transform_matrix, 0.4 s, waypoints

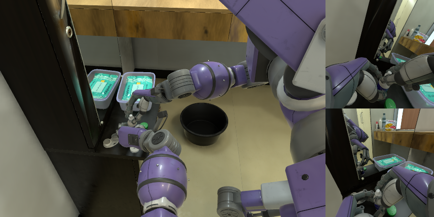R 504 -255 72, 41 35 -84, 67 -74 2, 16, tips 15 33 125, 24 62 126, 6 67 125, -10 40 66. L 507 -247 33, 15 -81 -57, -98 -18 0, 24, tips 15 -27 125, 24 -67 126, 6 -65 125, -10 -43 56. Camera 314 318 661, 11 -73 -68, -99 -13 -2
right matrix: 0.618 0.670 0.412 0.504 0.570 -0.742 0.353 -0.255 0.542 0.017 -0.840 0.072; gripper: 0.016; thumb: 0.015 0.033 0.125; index: 0.024 0.062 0.126; middle: 0.006 0.067 0.125; ring: -0.010 0.040 0.066
left matrix: 0.103 -0.983 0.150 0.507 -0.564 -0.183 -0.806 -0.247 0.820 -0.001 -0.573 0.033; gripper: 0.024; thumb: 0.015 -0.027 0.125; index: 0.024 -0.067 0.126; middle: 0.006 -0.065 0.125; ring: -0.010 -0.043 0.056

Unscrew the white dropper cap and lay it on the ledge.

right matrix: 0.265 0.946 0.185 0.506 0.798 -0.323 0.510 -0.255 0.542 0.013 -0.840 0.071; gripper: 0.000; thumb: 0.016 0.044 0.121; index: 0.023 0.056 0.124; middle: 0.006 0.061 0.123; ring: -0.010 0.040 0.061
left matrix: 0.104 -0.983 0.150 0.507 -0.564 -0.183 -0.806 -0.247 0.819 -0.001 -0.573 0.033; gripper: 0.009; thumb: 0.016 -0.042 0.121; index: 0.023 -0.059 0.124; middle: 0.006 -0.058 0.123
